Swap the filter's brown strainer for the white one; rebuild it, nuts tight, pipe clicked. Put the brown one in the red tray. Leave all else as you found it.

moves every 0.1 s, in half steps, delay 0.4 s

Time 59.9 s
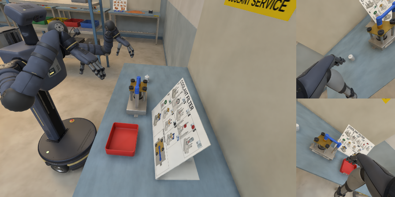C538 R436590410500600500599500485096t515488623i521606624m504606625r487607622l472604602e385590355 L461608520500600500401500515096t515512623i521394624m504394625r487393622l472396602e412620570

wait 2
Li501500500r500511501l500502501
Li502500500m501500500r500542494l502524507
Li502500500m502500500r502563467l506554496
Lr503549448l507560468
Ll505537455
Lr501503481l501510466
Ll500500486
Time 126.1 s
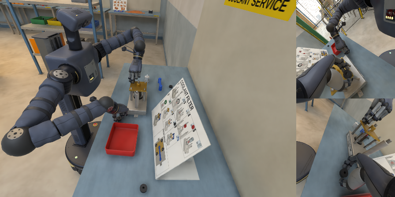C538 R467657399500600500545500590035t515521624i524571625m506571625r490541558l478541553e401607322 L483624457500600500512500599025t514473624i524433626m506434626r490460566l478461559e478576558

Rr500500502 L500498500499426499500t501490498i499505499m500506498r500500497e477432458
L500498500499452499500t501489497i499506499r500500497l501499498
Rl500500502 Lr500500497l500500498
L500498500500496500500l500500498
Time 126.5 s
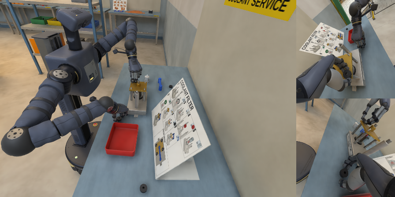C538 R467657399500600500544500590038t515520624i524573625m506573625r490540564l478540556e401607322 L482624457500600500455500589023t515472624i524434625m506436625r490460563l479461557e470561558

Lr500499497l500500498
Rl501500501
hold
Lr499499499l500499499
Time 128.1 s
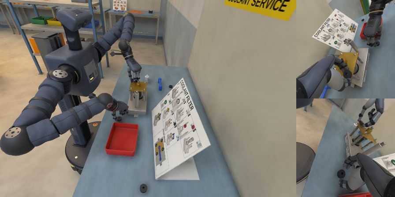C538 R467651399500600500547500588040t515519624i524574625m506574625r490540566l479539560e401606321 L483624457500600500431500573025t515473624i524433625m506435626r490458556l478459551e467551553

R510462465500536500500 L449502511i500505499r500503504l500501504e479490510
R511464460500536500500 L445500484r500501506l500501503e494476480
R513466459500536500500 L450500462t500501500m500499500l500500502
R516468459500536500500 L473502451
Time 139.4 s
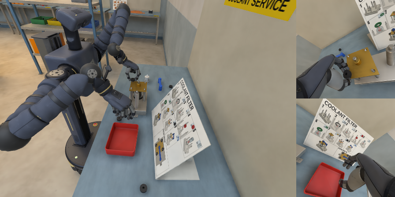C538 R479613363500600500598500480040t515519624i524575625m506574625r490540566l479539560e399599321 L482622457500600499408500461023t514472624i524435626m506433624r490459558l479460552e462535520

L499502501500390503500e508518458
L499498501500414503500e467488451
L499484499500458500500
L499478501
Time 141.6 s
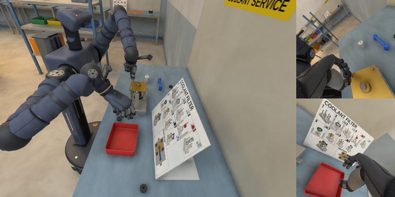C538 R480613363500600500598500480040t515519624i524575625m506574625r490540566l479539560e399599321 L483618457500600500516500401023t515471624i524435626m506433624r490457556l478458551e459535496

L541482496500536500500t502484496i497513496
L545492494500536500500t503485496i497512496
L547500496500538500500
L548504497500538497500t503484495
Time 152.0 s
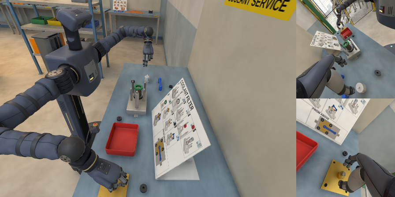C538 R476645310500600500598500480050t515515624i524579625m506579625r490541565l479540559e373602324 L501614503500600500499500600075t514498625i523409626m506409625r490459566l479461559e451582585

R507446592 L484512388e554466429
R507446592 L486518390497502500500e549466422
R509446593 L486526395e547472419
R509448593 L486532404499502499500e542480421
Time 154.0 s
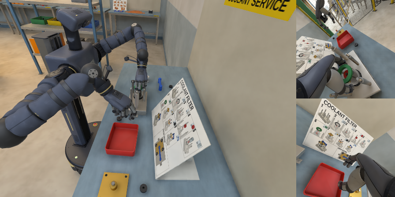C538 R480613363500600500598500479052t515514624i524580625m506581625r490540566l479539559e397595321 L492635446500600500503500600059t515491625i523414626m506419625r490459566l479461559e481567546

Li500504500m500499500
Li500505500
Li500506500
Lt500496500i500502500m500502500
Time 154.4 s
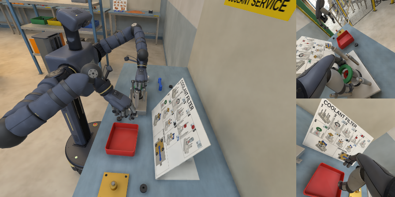C538 R480613363500600500598500479052t515514624i524580625m506581625r490540566l479539559e397595321 L493635446500600500503500600055t515490625i524419626m506420626r490459566l479461559e481567546

Lt501488499i499504499m500506499r500500498l500499498
Lt501481498i499507498m500508498r500500497l501500497
Lt501482498i499509498m500508498l501500497
R500500503 Lt501481498i499511499m500509498r500500497l501500497
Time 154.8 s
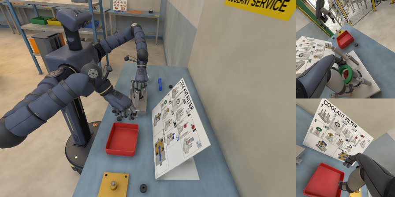C538 R480613363500600500598500479052t515514624i524580625m506581625r490540566l479539559e397595321 L492635446500600500503500600055t515491625i524422626m506420626r490459566l479461559e481567546

Lr500500497
Ll500500498
Lr500500497l500500498
hold
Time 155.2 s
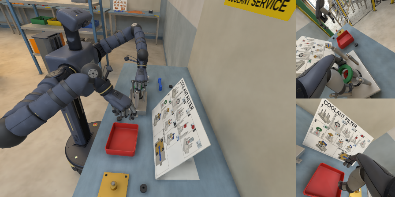C538 R480613363500600500598500479052t515514624i524580625m506581625r490540566l479539559e397595321 L493635446500600500503500600051t515488624i524422625m506422625r490460563l479461556e481567546

R501498513 L500492500r500499497l500499498
R506496537 L500476500
R510492564 L501454501
R513490589e575466513 L501430501r499499499l500499499e486476506
R516490603e591458523 L500412503e482470504
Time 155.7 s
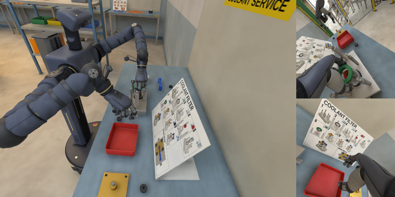C538 R480613363500600500598500479052t515514624i524580625m506581625r490540566l479539559e398595321 L492635446500600500503500600051t515488625i524422626m506422625r490460559l479461553e481567546

R516490606e599456531 L500400503e480470503
R516492606 L504402510500502500500r500499499l500499499e482476507
R516490606 L508418520e483484511
R516490606 L517442537e486496523
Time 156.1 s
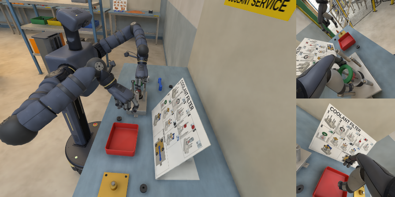C538 R482611376500600500598500479052t515514624i524580625m506581625r490540566l479539559e409591323 L493625446500600500503500600051t515488625i524422626m506422625r490459557l479459552e479564547

R516492606 L525464557500502503500e487510535
R516494606 L530484566e487518541
R516502606 L530502566500502500500e487524541
R514510602 L528518559e490528538
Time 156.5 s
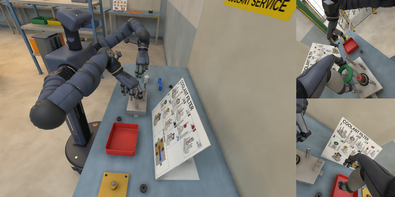C538 R485609399500600500598500479052t515514624i524580625m506581625r490540566l479539559e431581332 L494605448501600500504500600051t515488625i524422626m506422625r490458556l478458551e475559549

R513516595 L524532552e493530535
R513522581 L521550547e496536533
R510530566 L518570541500502500500e496538530
R507540549 L518584541501504499500e497542528
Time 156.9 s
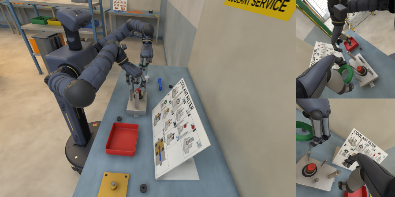C538 R489609422500600499598500479052t515514624i524580625m506581625r490540566l479539559e450572349 L499601461500600500505500600051t515488625i524422626m506422625r490457556l478458551e472563557

R506550534 L518590541e497546528
R503560523 L517594540500502500500e497546525
R500572511 L517598537e497542520
R500572503 L513588527500502500500
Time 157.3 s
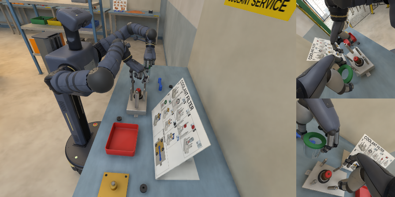C538 R492613441500600499598500479052t515514624i524580625m506581625r490540566l479539559e462570365 L505612472500600500506500600051t515488625i524422626m506422625r490457556l478458551e471570565

R499560499 L506572514
R499544499 L503552506
R499532499 L500534503
R499518499t500505500i500495500m500495500 L500520500t500490499i499505499m500504499
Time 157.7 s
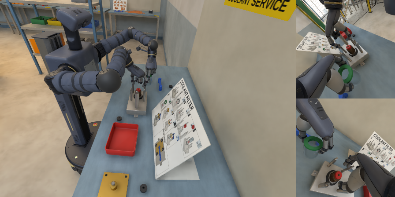C538 R492627446500600499598500479052t515514624i524580625m506581625r490540566l479539559e467576370 L509632481500600500508500600051t515488625i524422626m506422625r490457556l478458551e470580570

R500508500 Lt499500500i500501500m500501500
Rt500505500i500495500 Lt500502500i500498500m500499500
Rt500504500i500495500m500496500 Lt500502500i500497500m500497500
R500498500t500503500i500495500m500496500 Lt500503500i500496500m500496500
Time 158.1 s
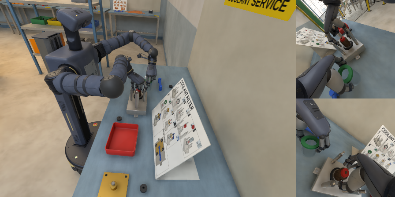C538 R492637446500600500598500479052t515514624i524580625m506581625r490540566l479539559e469582371 L510645483500600500508500600051t515488625i524422626m506422625r490457556l478458551e471586571

Rt500503500i500495500m500496500 Lt500507500i500491500m500491500r500501502l500501501
Rt500504500i500495500m500496500 Lt500508500i500489500m500489500r500503503l501503503
Rt500499500i499500500m500496500 Lt500505500m500492500r500502506l500501504
Rt500501500i499499500m500501500 Lr500501504l500501503
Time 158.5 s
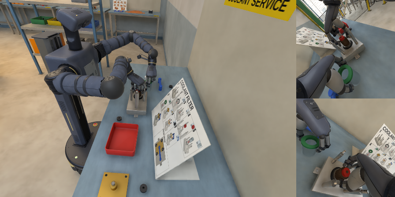C538 R492638446500600500598500479040t515519624i524574625m506575625r490540566l479539559e469583371 L510646483500600500508500600055t515491624i524420626m506421625r490457556l478458551e471586571

Rt500507499i499496499m500498499 Lr500500503l501501506
Rt501514497i500493498m500496498r500500497l500501498 Lt500499500r500500502
Rt501516497i500492498m500493498l501500497 Lr500500502
Ri499492498r500500497l501501497 Lr500500502
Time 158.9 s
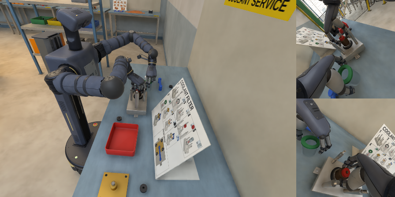C538 R493638446500600500598500479036t515520624i524570626m506571625r490540566l479539559e469582371 L510646483500600500508500600074t515498625i524409626m506410625r490460559l478460553e471586571

R500492500t501515497i499491498r500500497l501501498 L500488500r500500502
R500478500m499493498r500500497l500500498 L499464501r500500502
R499456499t502516496r500500497l500500498 L499446501t500492500i500507500m500508500e492478503
R499434499r500500497l500500498 L497440503t500489500i500511500m500511500e492472500
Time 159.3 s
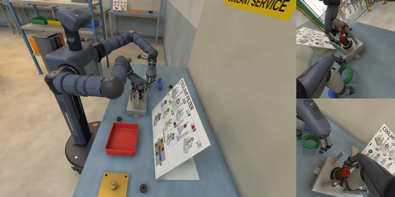C538 R493638446500600500598500479033t515522624i524570625m506571625r490540564l479539557e469582371 L510646483500600500508500600075t515498625i524408626m506409625r490460563l479461559e471586571

R499422499t502517496i498491498m500493498l500501498 L497448514m500505500
R499420499r499501498l500501498 L497460531t500497500i500504500m500504500
R499424487e477460486 L496476549
R494430469 L494488565t501494499i499503499m500505499r500500499l500500499
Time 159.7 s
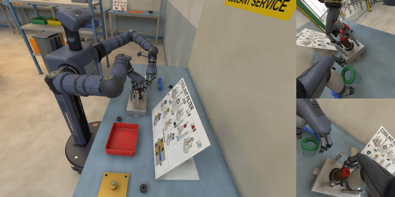C538 R493633446500600500598500479033t515522624i524569625m506570625r491540560l479540555e468580370 L510639483500600500508500600071t515496625i524410626m506411625r490460565l479461559e470584572

R490436448r500501499l500501499 L493500572t500499500i500501500m500501500r500500501l500499500
R487438431e442464436 L493512569t500492499i500505499m500504499r500499499l500500499
R487446422e432468429 L494526565t500502500i500499500m500499500r500500501l500500501
R486460421500498500500i499490498r500502499e439492431 L494536559
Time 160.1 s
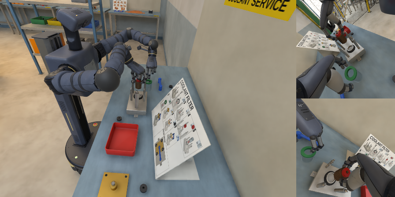C538 R492617445500600500598500479033t515522624i524570625m506570625r490541558l479541552e465571369 L509631489500600500508500600054t515488625i524419626m506419625r490460566l479461559e466582575

R487478419e445516431 L496538549r500500501
R487496414e442528431 L499532533
R486512409e438540429 L499520518
R484528408e432548429
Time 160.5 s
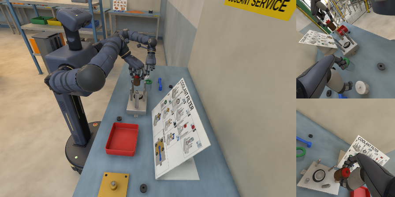C538 R490603431500600500598500479033t515522624i524570625m506570625r490541557l478542551e453565356 L508633505500600500508500600045t515483624i524422625m506422625r490460565l479461559e457587583

R483542407e425556434
R483550409e419560439
R484552411
R486554412
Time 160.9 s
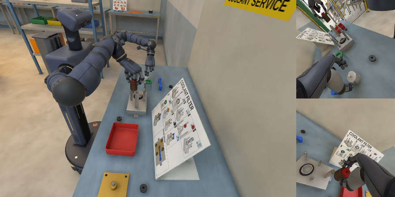C538 R487602412500600500598500480033t515522624i524569625m506570625r490543556l478542551e440571341 L507640513500600500508500600052t515487624i524420625m506420625r490460566l479461560e452591587

R486554412
R484554411 L500500500
R484552414
R486550421
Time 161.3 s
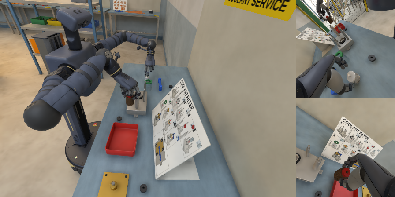C538 R483612392500600500598500480033t515522624i524569625m506570625r490543556l478542551e422584327 L507640513500600500508500600052t515487624i524420625m506420625r490460566l479461560e452591587

R489542438
R492534458
R497526475
R497522486
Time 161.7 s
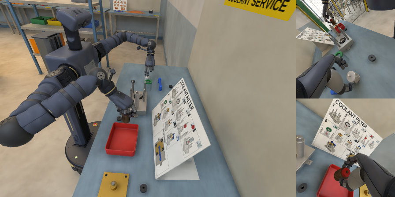C538 R480624373500600500598500480033t515522624i524569625m506570625r490543556l478542551e401595321 L507640513500600500508500600052t515487624i524420625m506420625r490460566l479461560e452591587

R499516493
hold
hold
hold
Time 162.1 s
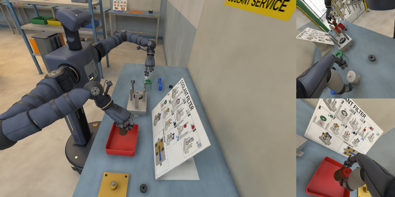C538 R478632363500600500598500480033t515522624i524569625m506570625r490543556l478542551e389599321 L507640513500600500508500600052t515487624i524420625m506420625r490460566l479461560e452591587

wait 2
R500520500 L501522499
R499542501 L503542497
R499552501 L504542499
R499546501 L503530500t500495500i500504500m500504500
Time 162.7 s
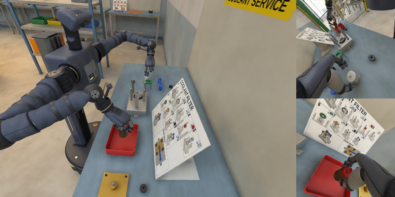C538 R478634362500600500598500480033t515522624i524569625m506570625r490543556l478542551e388600322 L507640513500600500508500600052t515487624i524420625m506420625r490460566l479461560e452591587

R499534501 L500516500t500494500i500505500
R500524500t501512498i499492499m500495499 Li500505500m500504500
Rt500504500i500497500m500498500 Lt500496500i500505500m500504500
Rt500499500i500501500m500501500 Lt500496500i500505500m500504500
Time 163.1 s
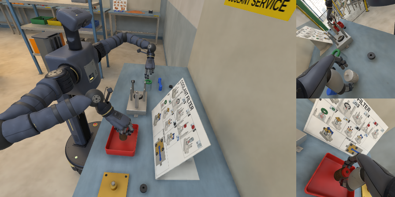C538 R478641362500600500598500480033t515522624i524569625m506570625r490543556l478542551e387600322 L508646512500600500508500600052t515487624i524420625m506420625r490460566l479461560e453592586

R500500500t500499500i500503500m500502500 Li500505500m500504500
Rt500498500i500504500m500504500 Lt500496500i500505500m500504500
Rt500496500i500504500m500504500 Lt500501500i500499500m500504500
Rt500493500i500508500m500507500r500498504l501498502 Lt500499500i500501500m500499500
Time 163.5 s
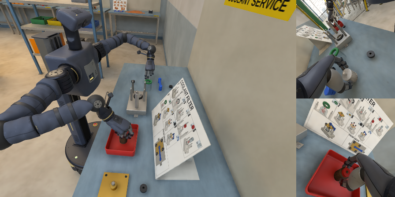C538 R478647362500600500598500480034t515521624i524569626m506570625r490543556l478542551e387601322 L508648512500600500508500600040t515481624i523426625m506425625r490460566l479461560e453593586

Rr500499503l501497503 Lt500492498i500504499m500502499r500500499l500500499
Rr500498507l500498505 Lt501486498i499507499m500504499r500500497l501500497
Lt501489498i499505499m500504499
Rr500500504l500500503 Lt501489498i499506499m500505499r500500497l501499497
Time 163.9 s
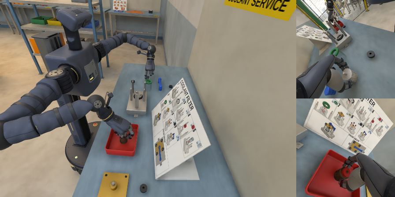C538 R478647362500600500598500480041t515519624i524574626m506575625r490543556l478542551e387601322 L508648512500600500508500600036t515480625i524429626m506429625r490460566l479461560e453593586

R500498500t500504500i500496499m500497500r500500503l501500504 L500496500i499507499r500500497l501500497
R500492500t501506500i499497500m500498500l501500503 L499476499r500500497l500500498
R499484499t500504500i500497500m500497500 L499452496500498500500t501488497i499507498r500500497l500500498e499484499
R499482499t500505500i500497500m500497500 L496436487m500506498r500500497l500500498e501478496
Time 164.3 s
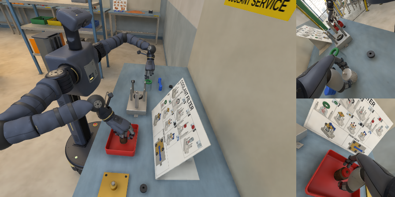C538 R478647362500600500598500480052t515513624i524580626m506580625r490540563l478539556e387601322 L508648512500600500508500600034t515478624i524429625m506429625r490460564l479461557e453593586

R499484499t500502500i500496500 L494430475500496500500l500499498e503472494
R501490499500498500500t500504500i500494500m500495500 L492426458500494500500t501487498r500499498l500499498
Rt500504500i500494500m500495500 L489426443500494500500
Rt500504500i500494500m500495500 L484430431500494500500t501486497i499507498r499499499l500499499
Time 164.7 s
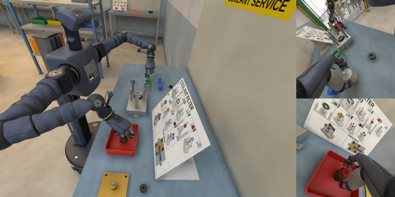C538 R478645362500600500598500480045t515518624i524577626m506577625r490540566l479539560e386600322 L508643512500600500508500600033t515478624i524429626m506429625r490460560l479460555e453591586

Rt500504500i500494500m500495500 L482434422500494500500r499499499l500499499
Rt500504500i500494500m500495500 L480442415500492500500i499508499e533454462
Rt500505500i500494500m500495500 L480450409500492500500e533450456
Rt500505500i500494500m500495500 L477458407499494501500t502485497m500507498r500499499e534450449
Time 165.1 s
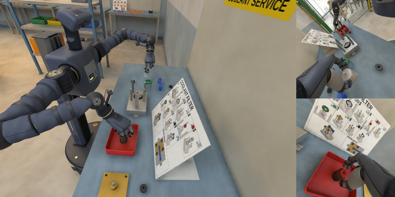C538 R478643362500600500598500481033t515522625i524570626m506571625r490540566l479539560e387600322 L505625502500600500503500600033t515478624i524430625m506430625r491459558l479459552e457583582

Rt500500499i500499499m500495500 L477460407499494501500e533450445
Rt500500499m500495500 L480464412500494500500i499509498r500498499
Rt500507498i499495498m500499499 L483468421499494499500
Rt501515497i499492499m500498498r500500498l500500498 L484482431
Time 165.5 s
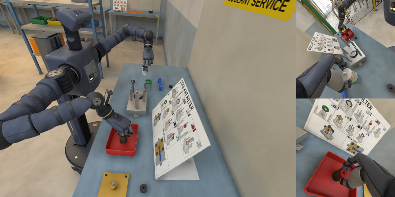C538 R478643362500600500598500481023t515526625i524564626m506565625r490540566l479539560e387601322 L501613483500600501498499600033t515477624i524430626m506430625r490459557l478458551e464572573

Rt501517497i499492499m500497498r500500497 L487496442500496500500e516472459
Rt502514497i499492498m500495498l501500497 L489514449500496500500e513476462
Ri498491497r500500497 L490530453499496499500
Rt502514497i498490497m500494498r500500497l501501497 L490550456499496499500
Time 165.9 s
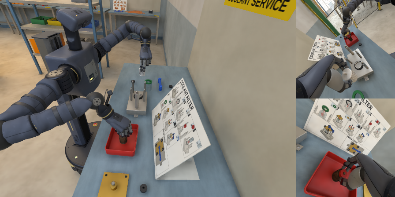C538 R478643362500600500598500481022t515525624i524562625m506562626r490540566l479539560e387601322 L497607466500600501494499600033t515478624i524430626m506430625r490457556l478458551e469565563

Rt502514496r500500497 L490566462500494500500
Rr500500497l500500498 L493576467499494501500e518502470
Rt503515496r500500497l500500498 L494578475499494501500
Rt503516496l500500498 L494564486499496499500
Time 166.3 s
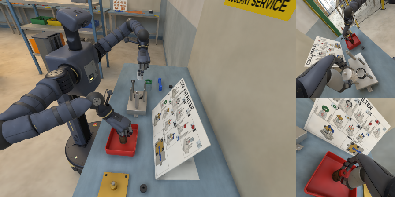C538 R478643362500600500598500481020t514528624i524562626m506563625r490540562l479539557e387601322 L494609454500600501491499600033t515478624i524430626m506430625r490457556l478458551e473561554

Ri498490497r499501498l500501498 L497546494
L500532500
Rl500501499 L500522500
Rt503517495i498489496m500494497r500501499l500501499 L500512500500498500500
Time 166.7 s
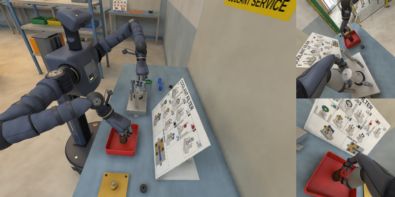C538 R478643362500600500598500481020t514528624i524562626m506563625r491540559l479540554e387601322 L493625447499600500487499599033t515478624i524430626m506430625r490457556l478458551e477561547

hold
Rr500502499
Rt503518495
Rm499494498
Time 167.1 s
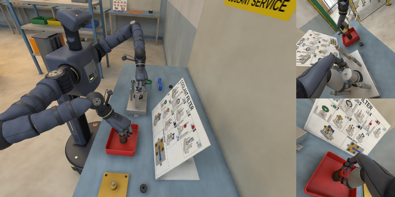C538 R478643362500600500598500481020t515528624i524562626m506563625r490541557l479541552e386601322 L492633446500600500487500599033t515478624i524430626m506430625r490457556l478458551e479563546

Rm499493498
hold
hold
R500492500 L501506501
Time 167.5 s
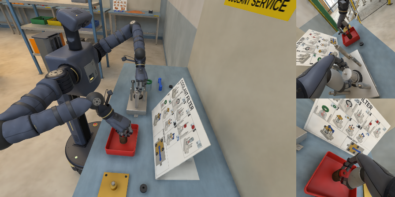C538 R478643362500600500598500481020t515528624i525562626m506563625r490543556l478541551e386601322 L492634446500600500486500599033t515478624i524430626m506430625r490457556l478458551e479563546

R500484500 L501512501
R500480500 L499514501
R499478501 L499512501
R499478501i497488496m500494497
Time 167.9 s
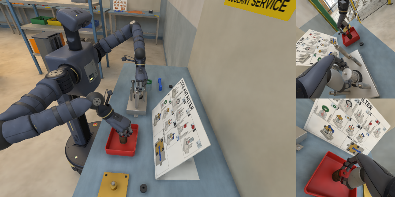C538 R478643362500600500598500481019t515528624i525562626m506562625r490543556l478541551e387601322 L492634446500600500486500599033t515478624i524430626m506430625r490457556l478458551e479563546

R500482500
R500488500 L500500500
hold
hold
